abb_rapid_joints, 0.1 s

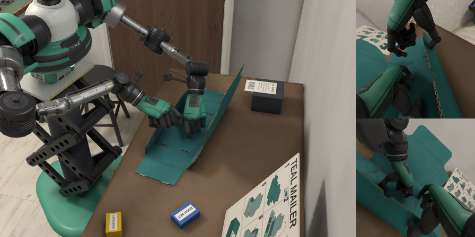R joints 86 44 -97 119 21 -68 84, 526 -56 60, 29 4 -96, 95 14 29, 39, tips 15 9 113, 15 82 113, 6 43 75, -10 40 66, -21 39 60. L joints 58 22 -50 78 68 -67 -33, 569 21 1, 1 -1 -100, -36 93 -1, 33, tips 16 -14 108, 15 -80 109, 6 -43 74, -10 -41 66, -21 -39 60. Torso joints 227. Base. Camera 1011 -870 861, -38 68 -63, 88 47 -2
T_ROB_R: MoveAbsJ [86.4,43.8,-96.8,119.5,20.7,-68.0,84.3], vmax, fine, tool0;
T_ROB_R: g_MoveTo 39.1;
T_ROB_R: Set_thumb [15.1,8.5,113.3];
T_ROB_R: Set_index [15.0,82.1,112.8];
T_ROB_R: Set_middle [6.2,43.2,74.6];
T_ROB_R: Set_ring [-9.9,40.2,66.0];
T_ROB_R: Set_little [-21.4,39.5,59.7];
T_ROB_L: MoveAbsJ [57.7,22.2,-49.6,77.8,68.1,-67.4,-33.1], vmax, fine, tool0;
T_ROB_L: g_MoveTo 32.7;
T_ROB_L: Set_thumb [15.6,-14.2,107.8];
T_ROB_L: Set_index [15.4,-80.4,109.0];
T_ROB_L: Set_middle [6.2,-43.4,74.4];
T_ROB_L: Set_ring [-9.7,-40.5,66.3];
T_ROB_L: Set_little [-21.2,-39.1,60.0];
Set_torso [226.8];
Set_base [0.0,0.0,0.0];

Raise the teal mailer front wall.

T_ROB_R: MoveAbsJ [86.2,42.4,-96.2,113.6,23.5,-64.2,81.5], vmax, fine, tool0;
T_ROB_R: g_MoveTo 35.5;
T_ROB_R: Set_thumb [12.3,11.7,112.8];
T_ROB_R: Set_index [15.1,82.1,112.8];
T_ROB_R: Set_middle [6.3,43.2,74.7];
T_ROB_R: Set_ring [-9.9,40.3,66.6];
T_ROB_R: Set_little [-21.2,39.0,60.0];
T_ROB_L: MoveAbsJ [57.2,22.0,-50.2,76.9,67.9,-67.3,-33.5], vmax, fine, tool0;
T_ROB_L: g_MoveTo 32.5;
T_ROB_L: Set_thumb [19.2,-13.1,109.2];
T_ROB_L: Set_index [16.3,-77.4,110.1];
T_ROB_L: Set_middle [6.2,-43.4,74.6];
T_ROB_L: Set_ring [-9.8,-40.5,66.4];
T_ROB_L: Set_little [-21.5,-39.2,59.3];
